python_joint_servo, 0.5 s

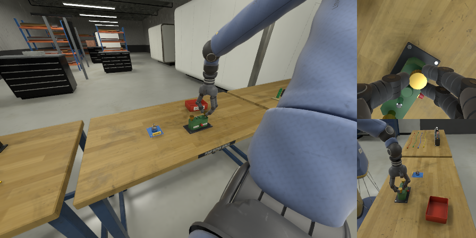R joints 2 143 -29 117 -43 36 -69, 471 -702 103, 0 -1 -100, -99 -12 0, 16, tips 0 -21 176, 15 17 178, -15 17 178. Torso joints 538. Camera 114 -74 476, 59 -62 -52, -73 -69 0
arm.servo_j([0.028, 2.491, -0.500, 2.040, -0.748, 0.621, -1.206])
arm.gripper.move(0.016)
arm.move_thumb(0.000, -0.021, 0.176)
arm.move_index(0.015, 0.017, 0.178)
arm.move_middle(-0.015, 0.017, 0.178)
torso.move(0.538)

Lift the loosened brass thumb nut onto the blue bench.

arm.servo_j([-0.016, 2.574, -0.560, 2.055, -0.604, 0.638, -2.158])
arm.gripper.move(0.001)
arm.move_thumb(0.000, -0.005, 0.169)
arm.move_index(0.015, 0.006, 0.173)
arm.move_middle(-0.015, 0.006, 0.173)
